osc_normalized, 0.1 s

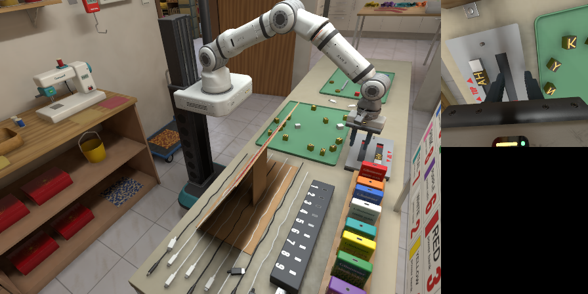R 737 -96 67, 1 0 -100, -99 11 -1, 34. Base. Camera 737 -964 642, -47 65 -59, 84 53 -9

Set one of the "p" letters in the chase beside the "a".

[-0.162, -0.025, -0.001, -0.001, 0.002, -0.081, 0.37, 0.000, 0.000, 0.000]
